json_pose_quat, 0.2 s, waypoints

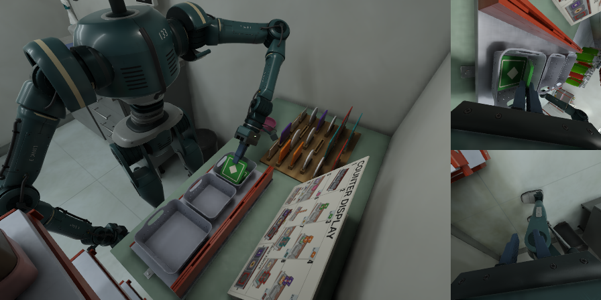R 114 -315 565, -7 41 -91, -100 2 8, 30. L 368 99 914, 6 -70 -71, 6 -70 71, 5. Base. Camera 715 -307 1509, -50 50 -71, 73 68 -3
{"right": {"position": [0.114, -0.315, 0.565], "rotation": [0.119, -0.678, 0.705, 0.173], "gripper": 0.030}, "left": {"position": [0.368, 0.099, 0.914], "rotation": [0.382, 0.923, 0.041, 0.017], "gripper": 0.005}, "base": [0.000, 0.000, 0.000]}

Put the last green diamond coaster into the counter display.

{"right": {"rotation": [0.122, -0.679, 0.703, 0.174]}, "left": {"position": [0.368, 0.099, 0.908], "rotation": [0.382, 0.923, 0.037, 0.016], "gripper": 0.000}}
